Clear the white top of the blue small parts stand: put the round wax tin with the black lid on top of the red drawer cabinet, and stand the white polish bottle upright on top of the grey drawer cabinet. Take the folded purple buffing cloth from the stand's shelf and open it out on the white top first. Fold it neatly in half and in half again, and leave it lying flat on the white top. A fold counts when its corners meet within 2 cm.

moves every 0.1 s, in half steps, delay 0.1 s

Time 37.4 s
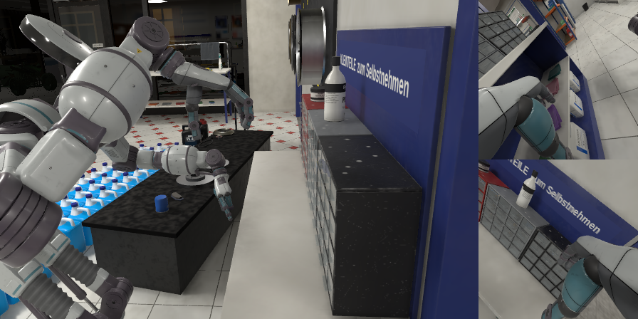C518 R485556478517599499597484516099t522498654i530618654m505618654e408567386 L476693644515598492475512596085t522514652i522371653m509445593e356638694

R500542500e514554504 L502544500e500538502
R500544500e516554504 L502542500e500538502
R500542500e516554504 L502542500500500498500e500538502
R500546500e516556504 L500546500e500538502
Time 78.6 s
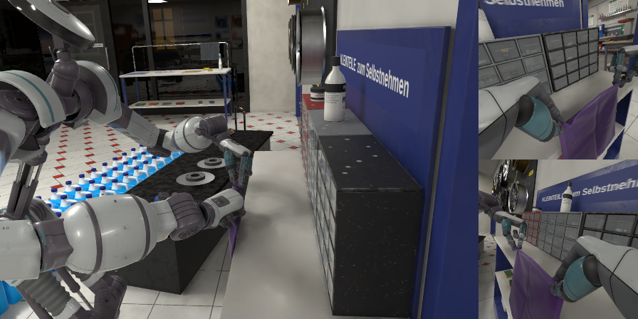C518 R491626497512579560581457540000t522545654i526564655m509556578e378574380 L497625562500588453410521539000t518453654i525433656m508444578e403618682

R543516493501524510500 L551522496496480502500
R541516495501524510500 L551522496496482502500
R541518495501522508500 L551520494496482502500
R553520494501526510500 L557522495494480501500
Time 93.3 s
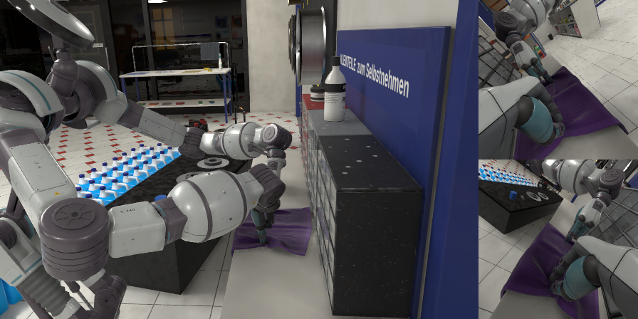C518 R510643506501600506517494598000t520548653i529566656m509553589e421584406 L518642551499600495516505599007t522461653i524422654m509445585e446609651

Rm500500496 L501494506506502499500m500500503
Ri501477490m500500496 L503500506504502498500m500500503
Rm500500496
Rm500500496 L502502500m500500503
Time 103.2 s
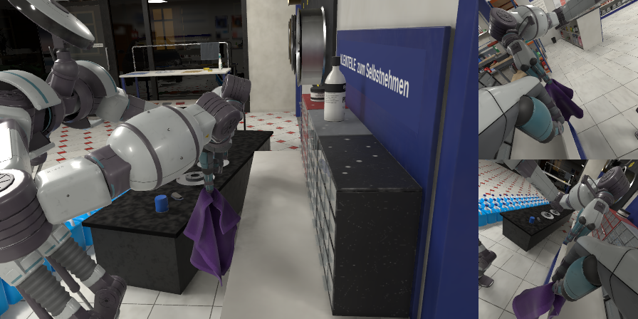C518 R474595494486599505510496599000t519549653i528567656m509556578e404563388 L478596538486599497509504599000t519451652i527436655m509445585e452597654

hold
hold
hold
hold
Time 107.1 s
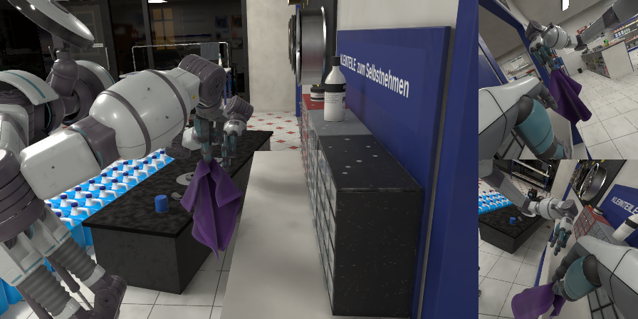C518 R475570495488599509536496593000t519549653i528567656m509556578e403553386 L484602550483583446491553584051t521491653i521394654m509445593e422617670

R508438503500520500500 L515520526469484521500
R510442503500520500500 L514520522471484523500
R511442505500520500500 L514520518473484525500
R515444508500520500500 L514520516474484529500
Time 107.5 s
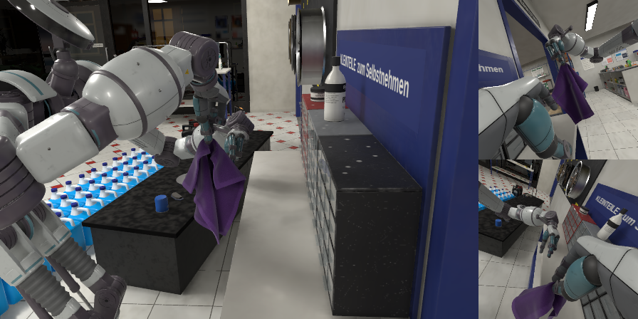C518 R478558496489599510549496587000t519549653i528566656m509556578e404548387 L487605554478567429472565570050t522490654i521394654m509445593e410626670

R519444510500520500500e517472508 L512518514478486530500
R521448511500520500500e519470510 L510516513480486532500
R521450511500520500500e515470508 L509516509482486532500
R523452511500520498500 L509516509482486534500
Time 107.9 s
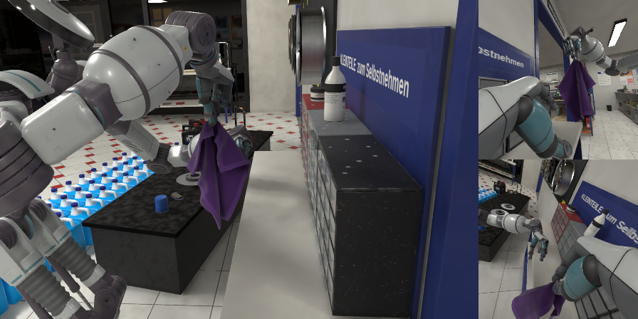C518 R481549498490599512559496581000t519549653i528566656m509556578e408542389 L489607556473553420453566559050t522490654i521394654m509445593e402631669

R525454513500520498500 L511514507484488534500
R529458513500518500500 L509516505484488536500
R528458515500518500500 L509514505486488537500
R530460516500520500500 L507516505486486537500
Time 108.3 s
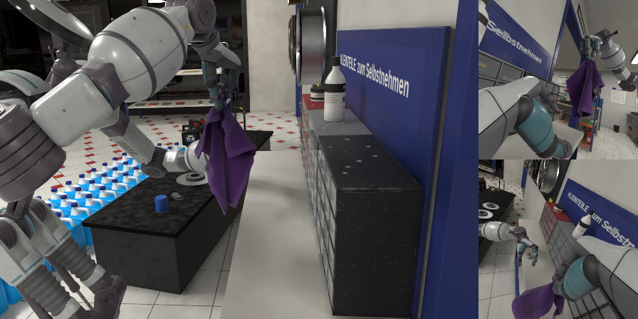C518 R487540500492599513569496572000t518549653i528566656m509556578e413538392 L491609557469536412433557547050t522490654i521394654m509445593e396635668

R528460517500520498500 L507512507486486535500e469508506
R530462516500518498500 L507514507484488534500e469508506
R530460516500518498500 L507514507484488534500
R530462516500520500500 L507516505484486534500
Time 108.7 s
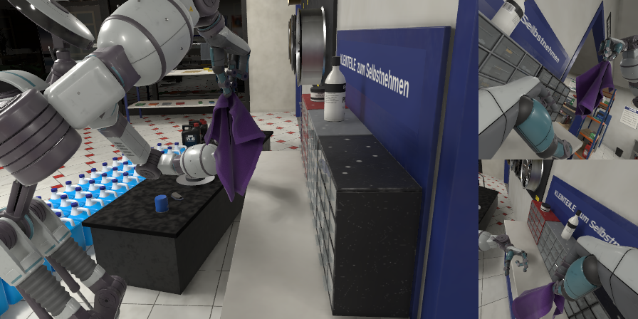C518 R494531504494599514579496561000t518549653i528566656m509556578e418533396 L492612558470517406415541534050t522490654i521394654m509445593e390636669

R530462516500520500500e523464523 L507514505486486535500
R530462516500518500500 L505512505486488535500
R530460516500518498500 L505512505486488535500
R530462516500520498500 L506516503484488536500
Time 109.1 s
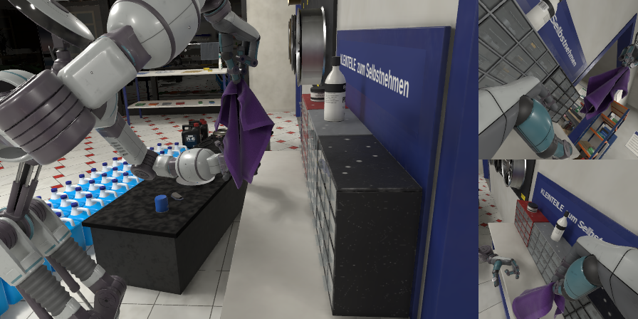C518 R500523507496599515587496550000t518549653i528566656m509556578e423526401 L494614559477500403405522523050t522490654i521394654m509445593e385637670

R530462516500520498500 L505514505486486535500
R528464515500518500500 L505512505486488533500
R523470513500514500500 L503510504489490525500
R517478510498510500500 L504508502492492519500
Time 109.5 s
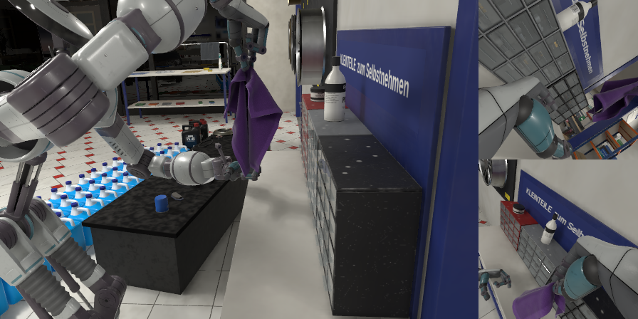C518 R505517510497599515591496540000t518549653i528566656m509556578e428521406 L495615559484488402401505515050t522490654i521394654m509445593e380636672

R510488503498506498500 L502504500497496512500
hold
L498500498500500500500
hold
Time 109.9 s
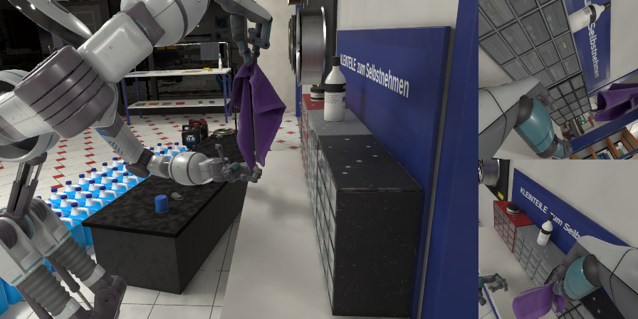C518 R506515510498599514592496538000t518549653i528566656m509556578e429519407 L496616559487486402401500513050t522490654i521394654m509445593e380636673

L500500500
R500500502
hold
hold
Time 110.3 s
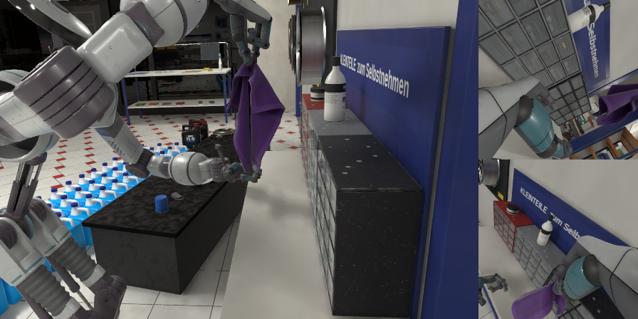C518 R506516511499599515592496538000t518549653i528566656m509556578e429519407 L496616559487486402401500513050t522490654i521394654m509445593e380636673

hold
hold
hold
hold
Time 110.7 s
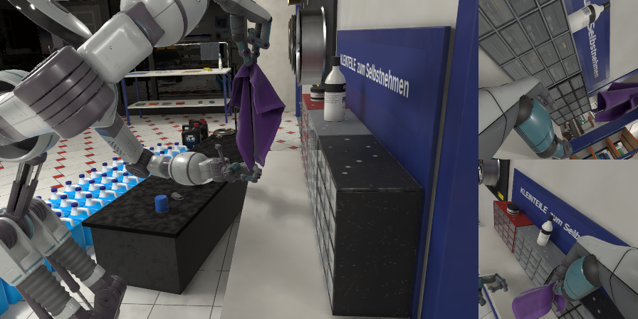C518 R506516511499599515592496538000t518549653i528566656m509556578e429519407 L496616559487486402401500513050t522490654i521394654m509445593e380636673

hold
hold
hold
hold
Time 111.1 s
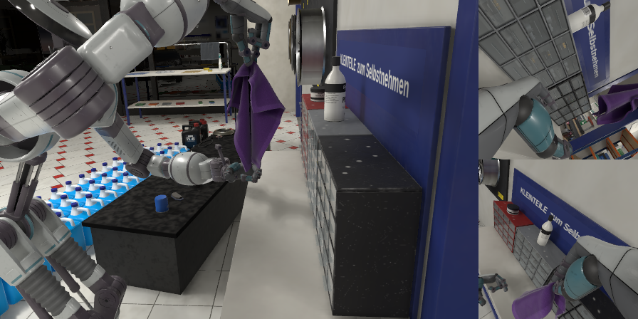C518 R506516511499599515592496538000t518549653i528566656m509556578e429519407 L496616559487486402401500513050t522490654i521394654m509445593e380636673

hold
hold
hold
hold
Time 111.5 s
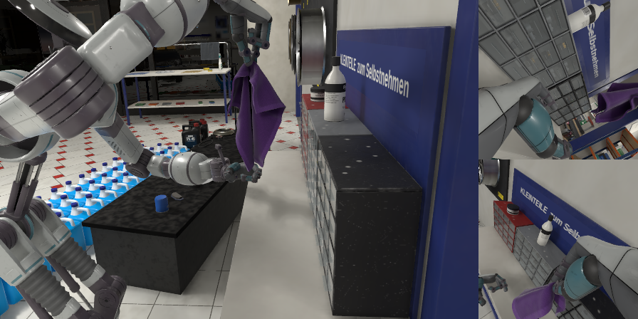C518 R506516511499599515592496538000t518549653i528566656m509556578e429519407 L496616559487486402401500513050t522490654i521394654m509445593e380636673

hold
hold
hold
hold
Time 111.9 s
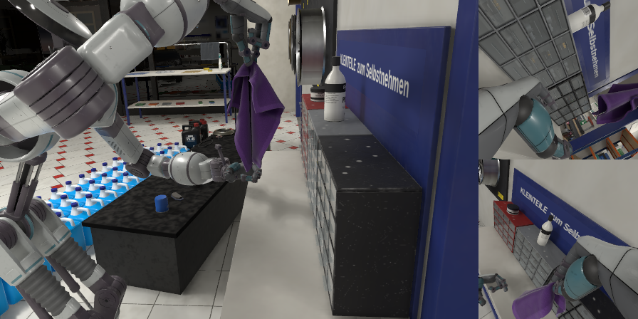C518 R506516511499599515592496538000t518549653i528566656m509556578e429519407 L496616559487486402401500513050t522490654i521394654m509445593e380636673

hold
hold
hold
hold
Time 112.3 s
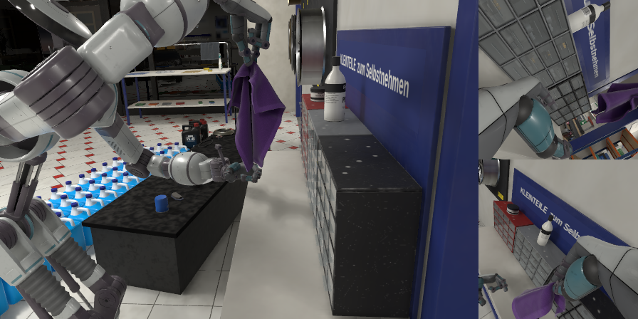C518 R506516511499599515592496538000t518549653i528566656m509556578e429519407 L496616559487486402401500513050t522490654i521394654m509445593e380636673

hold
hold
hold
hold
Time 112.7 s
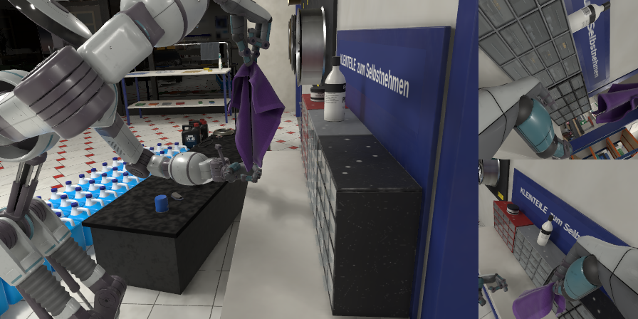C518 R506516511499599515592496538000t518549653i528566656m509556578e429519407 L496616559487486402401500513050t522490654i521394654m509445593e380636673

hold
hold
hold
hold
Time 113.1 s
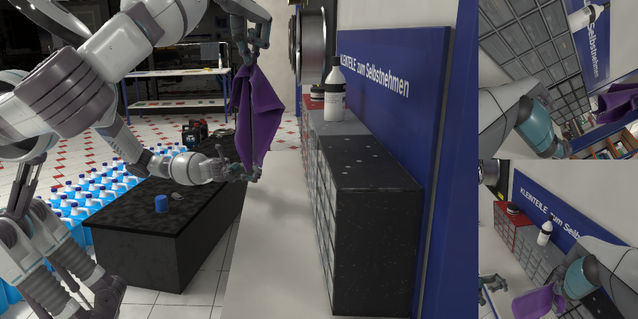C518 R506516511499599515592496538000t518549653i528566656m509556578e429519407 L496616559487486402401500513050t522490654i521394654m509445593e380636673

hold
hold
hold
hold
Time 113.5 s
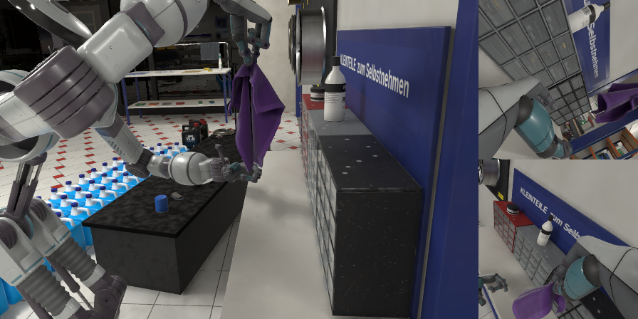C518 R506516511499599515592496538000t518549653i528566656m509556578e429519407 L496616559487486402401500513050t522490654i521394654m509445593e380636673

hold
hold
hold
hold
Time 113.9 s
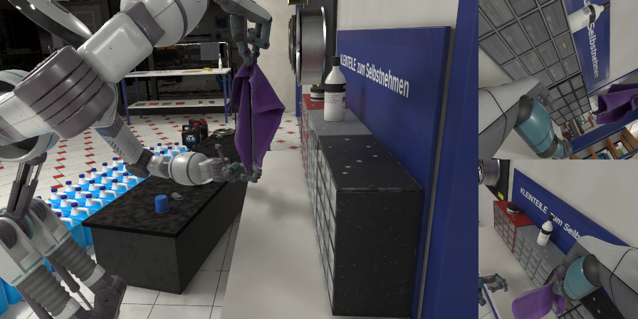C518 R506516511499599515592496538000t518549653i528566656m509556578e429519407 L496616559487486402401500513050t522490654i521394654m509445593e380636673

hold
hold
hold
hold
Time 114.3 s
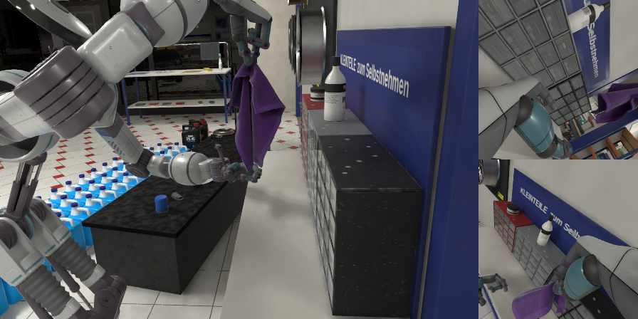C518 R506516511499599515592496538000t518549653i528566656m509556578e429519407 L496616559487486402401500513050t522490654i521394654m509445593e380636673

hold
hold
hold
hold
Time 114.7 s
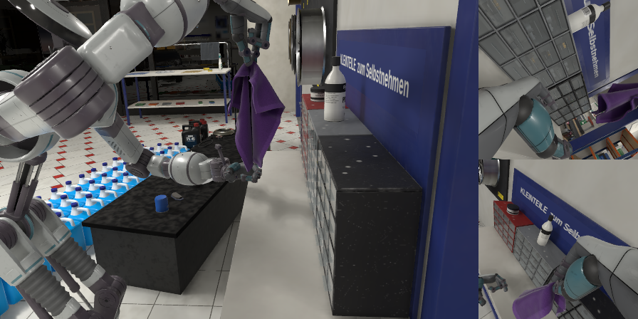C518 R506516511499599515592496538000t518549653i528566656m509556578e429519407 L496616559487486402401500513050t522490654i521394654m509445593e380636673

hold
hold
hold
hold
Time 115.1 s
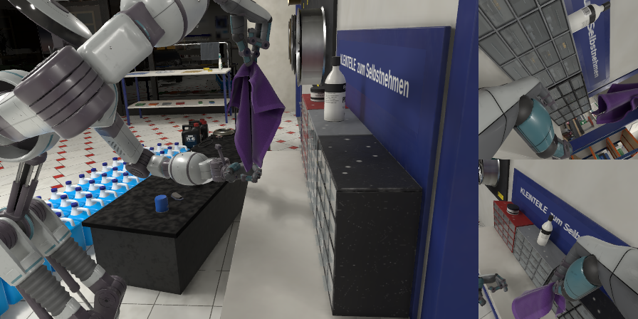C518 R506516511499599515592496538000t518549653i528566656m509556578e429519407 L496616559487486402401500513050t522490654i521394654m509445593e380636673

hold
hold
hold
hold
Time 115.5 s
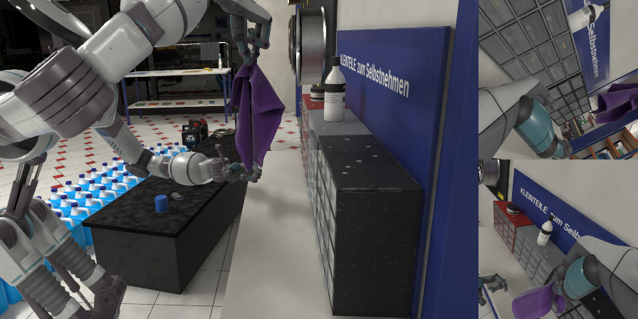C518 R506516511499599515592496538000t518549653i528566656m509556578e429519407 L496616559487486402401500513050t522490654i521394654m509445593e380636673

hold
hold
hold
hold
R500518500500506500500 L512492487504502497500e527488507
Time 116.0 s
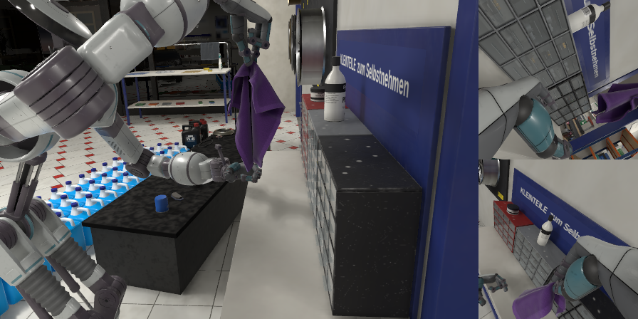C518 R506516511499599515592496538000t518549653i528566656m509556578e429519407 L496616559487486402401500513050t522490654i521394654m509445593e380636673

R500538500500510500500 L525486475509504493500e553480510
R500552498500512500500e488514486 L536480466513506489500e571474508
R500556498500512502500e488516486 L538482464515506490500e570474504
R500556498500514500500e490516487 L536478466515506490500e570470502
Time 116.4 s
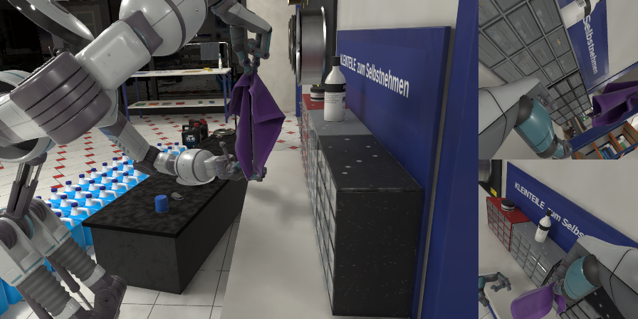C518 R506524510499599514595496531000t518549653i528566656m509556578e427522405 L502613553483494402402505517050t522490654i521394654m509445593e392632674

R498558500500514500500 L534480466515506490500e568470500
R498556502500514500500 L534480466515506490500e569468498
R500556500500514500500 L537480464515506490500e567468496
R500558500500514500500 L537482464513504490500e565468494
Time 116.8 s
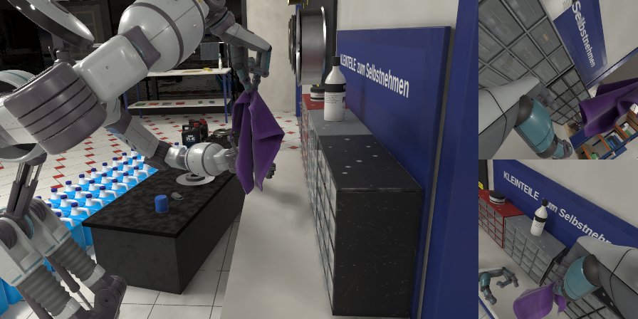C518 R506536510501599515598496521000t518549653i528566656m509556578e426526403 L508609546478505403403510523050t522490654i521394654m509445593e405626673

R500558500500512500500 L533484464513504491500e559472491
R498556500500512500500 L525486463511504493500e552476490
R498556500500514500500 L519488462511504493500
R500550500500514500500 L511494461507502495500
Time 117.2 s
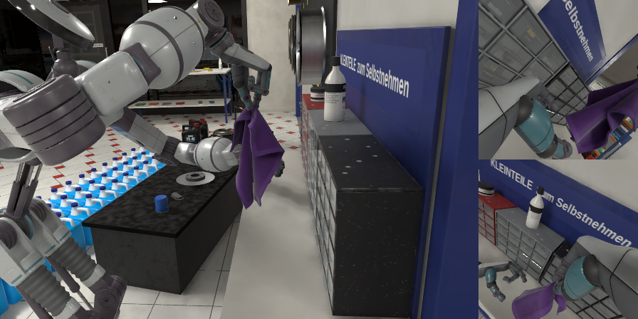C518 R506549510502599514599496511000t518549653i528566656m509556578e425530402 L514607538475515404405514527050t522490654i521394654m509445593e416621670

R500542500500510500500 L504498464504500497500
R500526500 L498504466502500498500
R498510500500502500500 L494502467502500498500
L492504467
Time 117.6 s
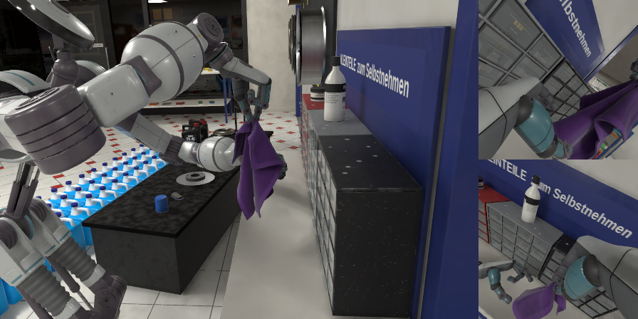C518 R506553510503599514600496507000t518549653i528566656m509556578e425533401 L514607532475517405405515528050t522490654i521394654m509445593e421621667

L492506469
L491506471
L493504473
L496502483
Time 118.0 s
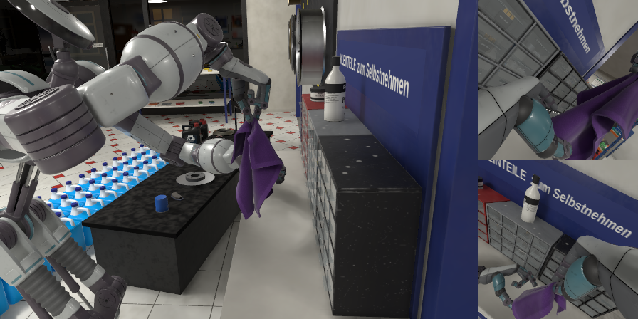C518 R506553510503599514600496507000t518549653i528566656m509556578e425533401 L512608526475517405405514527050t522490654i521394654m509445593e423621665

L497502494
hold
hold
hold
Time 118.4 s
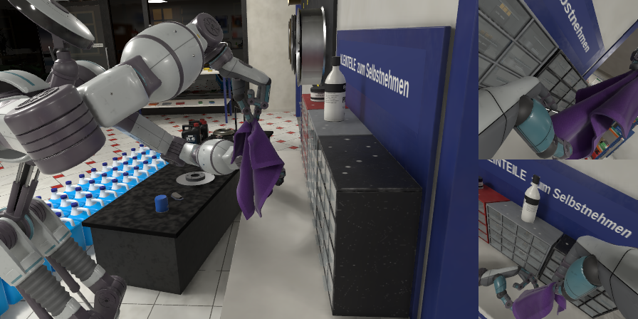C518 R506553510503599514600496507000t518549653i528566656m509556578e425533401 L512608525475517405405515527050t522490654i521394654m509445593e423621665

hold
hold
hold
hold
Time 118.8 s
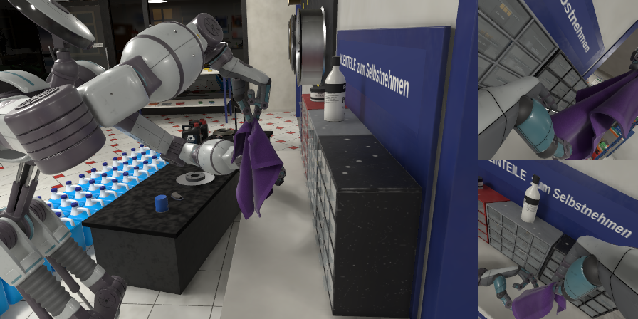C518 R506553510503599514600496507000t518549653i528566656m509556578e425533401 L512609525475517405405514527050t522490654i521394654m509445593e423621665

hold
hold
hold
hold
hold
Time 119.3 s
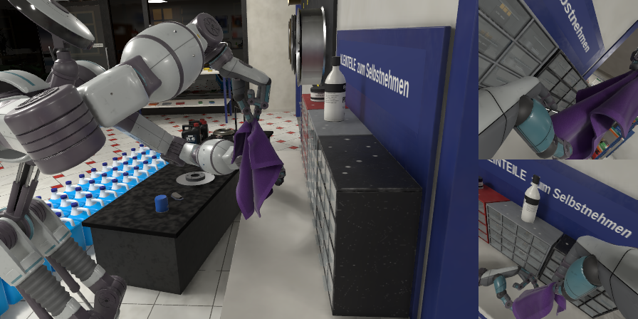C518 R506553510503599514600496507000t518549653i528566656m509556578e425533401 L512609525475517405405514527050t522490654i521394654m509445593e423621665

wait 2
Lt500498499i500504500
Lt500497499i500506500
Lt500496500
Lt500495500i500505500
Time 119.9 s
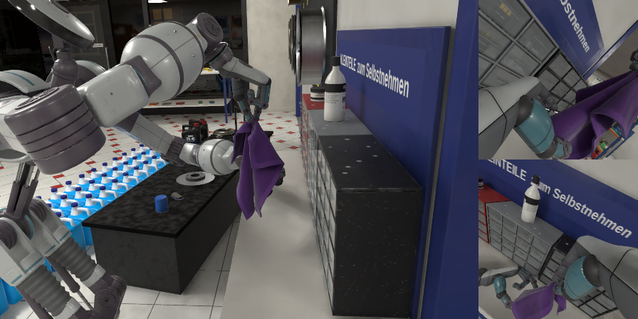C518 R506553510503599514600496507000t518549653i528566656m509556578e425533401 L512608525475517405405514527043t522486653i521400654m509445593e423621665

Lt500495500i500505500
Lt500496500i500505500
Lt500496500i500505500
Lt500496500i501505500
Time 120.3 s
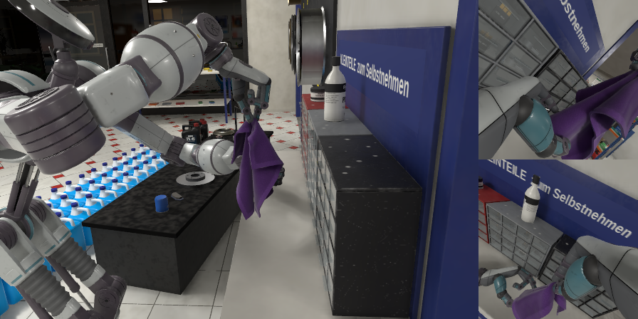C518 R506553510503599514600496507000t518549653i528566656m509556578e425533401 L512608525475517405405514527036t522482653i521405654m509445593e423621665

Lt500496500i501505500
Lt500496500i501505500
Lt500496500i500504500
Lt500496500i500504500
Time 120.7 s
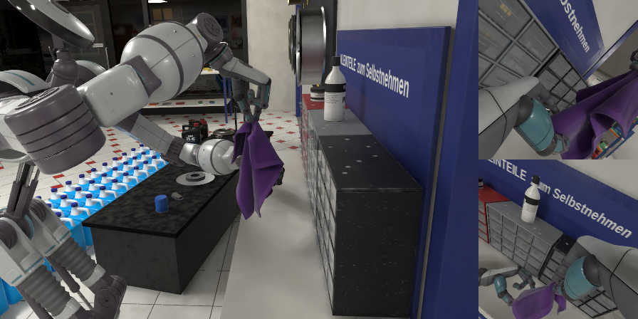C518 R506553510503599514600496507000t518549653i528566656m509556578e425533401 L512608525475517405405514527029t522477653i522411654m509445593e423621665

Lt500496500i500504500
Lt500496500i500504500
Lt500496500i501504500
Lt500496500i501504500
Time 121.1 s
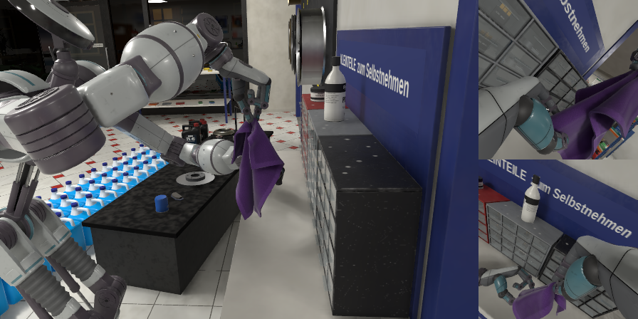C518 R506553510503599514600496507000t518549653i528566656m509556578e425533401 L512608525475517405405514527021t522472653i523416655m509445593e423621665

Lt500496500i501504500
Lt500496500i500504500
Lt500496500i500504500
Lt500496500i500504500
